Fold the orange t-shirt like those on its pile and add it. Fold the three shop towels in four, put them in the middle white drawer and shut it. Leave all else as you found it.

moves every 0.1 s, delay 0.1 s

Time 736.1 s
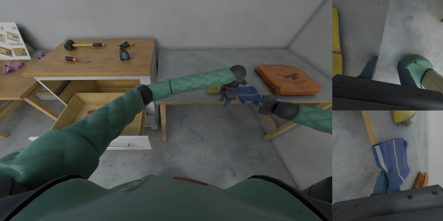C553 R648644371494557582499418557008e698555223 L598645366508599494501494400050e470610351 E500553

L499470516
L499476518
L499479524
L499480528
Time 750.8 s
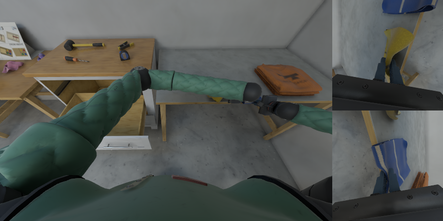C553 R648644371494557582499418557008e698555223 L598628375505572569501569427011e471589359 E500553

L498468510491500500495e503490502
L497467510491499501500e503488502
L497467511491499501500
L496470508492499500500
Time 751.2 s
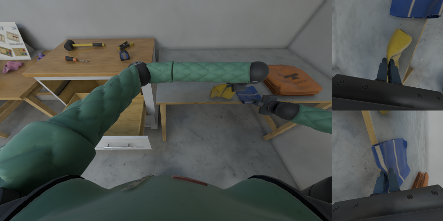C553 R648644371494557582499418557008e698555223 L598615380504581559501559419005e470583360 E500553

L493475505492499501500
L485479503494499501500
L475482502495499502500e484483506
L465485501496499502500e473475509
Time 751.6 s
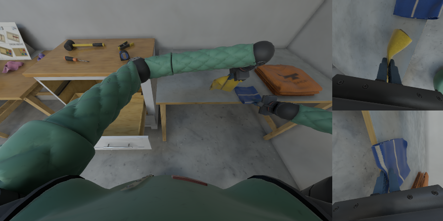C553 R648644371494557582499418557008e698555223 L594605383502587549501549413005e469579361 E500553

L463488499496499501500e471476508
L475494498e483487504
L491497498499500501500e498494501
Le507501499
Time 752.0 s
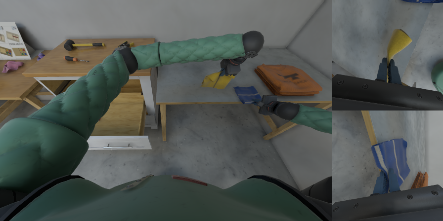C553 R648643371494557582499418557008e699555223 L582600383500589545501545411005e457569364 E500553

hold
hold
hold
hold
